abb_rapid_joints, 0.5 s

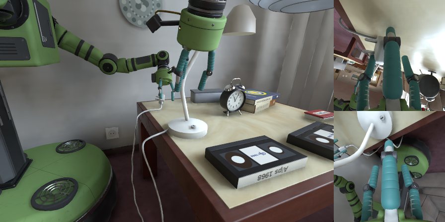R joints 95 71 -92 84 115 -86 16, 477 -362 629, 2 42 -91, -6 -91 -42, 55. L joints 52 3 -24 53 58 -98 155, 555 14 488, -16 -58 -80, 70 50 -51, 62. Torso joints 353. Camera 293 -716 690, 33 89 -32, 94 -35 0
T_ROB_R: MoveAbsJ [95.3,71.3,-92.2,83.8,115.2,-86.2,15.9], vmax, fine, tool0;
T_ROB_R: g_MoveTo 54.8;
T_ROB_L: MoveAbsJ [51.7,3.3,-24.2,53.0,58.5,-97.8,155.4], vmax, fine, tool0;
T_ROB_L: g_MoveTo 61.7;
Set_torso [353.2];

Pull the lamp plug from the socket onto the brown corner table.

T_ROB_L: MoveAbsJ [54.5,6.0,-21.9,56.1,60.7,-103.7,156.9], vmax, fine, tool0;
